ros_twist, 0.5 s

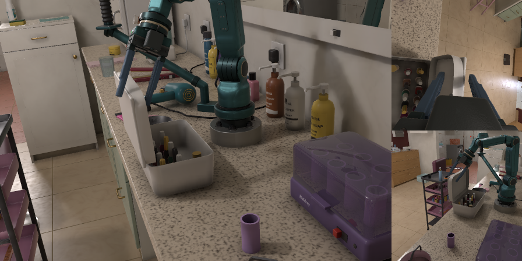R 352 -74 235, 56 -9 -82, 62 -62 49, 49. Camera 1022 440 484, -81 -45 -38, -46 89 -9

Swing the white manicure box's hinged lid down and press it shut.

twist: {linear: {x: -0.130, y: 0.108, z: -0.053}, angular: {x: -0.37, y: 0.18, z: -0.25}}
gripper: {position: 0.062}
